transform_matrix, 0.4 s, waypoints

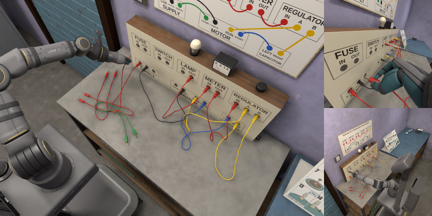R 585 108 987, 60 11 -79, 18 -98 0, 1, tips 13 30 103, 13 50 104, 5 37 52. Base. Camera 144 -451 1739, 39 32 -86, 62 -78 0
matrix: 0.777 0.178 0.604 0.585 0.138 -0.984 0.113 0.108 0.615 -0.004 -0.789 0.987; gripper: 0.001; thumb: 0.013 0.030 0.103; index: 0.013 0.050 0.104; middle: 0.005 0.037 0.052
base: 0.000 0.000 0.000

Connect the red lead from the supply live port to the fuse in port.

matrix: 0.801 0.006 0.599 0.635 0.009 -1.000 -0.002 0.129 0.599 0.008 -0.801 0.995; gripper: 0.000; thumb: 0.014 0.042 0.099; index: 0.015 0.038 0.100; middle: 0.005 0.037 0.053
